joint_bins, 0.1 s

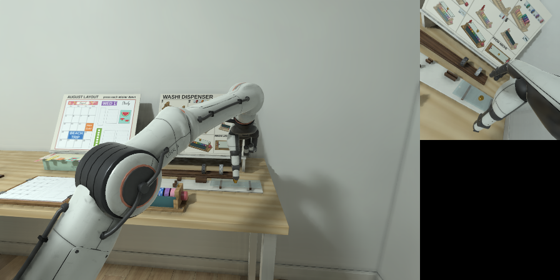R joints 26 34 48 -3 78 -55, 761 -248 867, 0 -1 -100, 100 8 0, 136, tips 21 -16 175, 34 149 177, 9 149 178, -14 58 93, -31 55 84. Torso joints 171. Base. Camera -17 -298 1169, 95 18 -25, 18 -98 -1

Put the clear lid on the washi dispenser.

128 127 132 130 124 128 234 128 132 128 128 123 128 128 124 128 128 128 128 128 128 128 128 128 128 128
